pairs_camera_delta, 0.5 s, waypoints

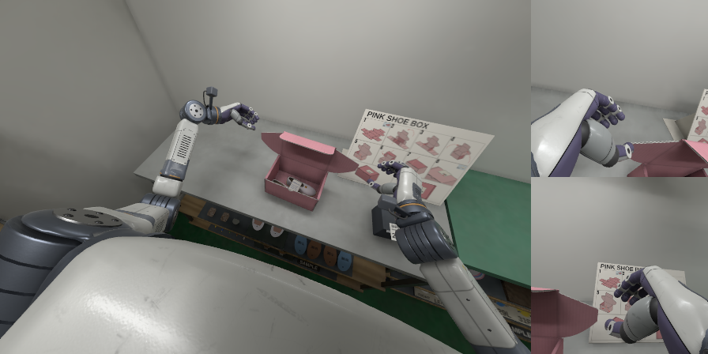R 328 -7 519, -15 -21 97, 59 -80 -9, 37, tips 15 21 125, 21 73 125, 4 74 125, -13 74 122, -28 76 109. L -45 -211 687, 83 43 35, -18 81 -56, 38, tips 15 -20 124, 21 -73 125, 4 -73 125, -12 -74 121, -28 -76 109. Base. Head 21 56. Camera 1534, 0 -56 -83

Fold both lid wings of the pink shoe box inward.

R: position x=+26 y=-39 z=+53 rotation rx=-8.5 ry=-32.1 rz=+11.8 grip=+1 thumb thumb_x=+0 thumb_y=-1 thumb_z=+0 index index_x=+0 index_y=+0 index_z=+0 middle middle_x=+0 middle_y=+0 middle_z=+0 ring ring_x=+0 ring_y=+0 ring_z=+0 little little_x=+0 little_y=+0 little_z=+0 | L: position x=-1 y=+0 z=+0 grip=-1 thumb thumb_x=+0 thumb_y=+0 thumb_z=+0 index index_x=+0 index_y=+1 index_z=+0 middle middle_x=+0 middle_y=+1 middle_z=+0 ring ring_x=+0 ring_y=+0 ring_z=+0 little little_x=+0 little_y=+0 little_z=+0 | base forward=+0 left=+0 turn_left=+0.0
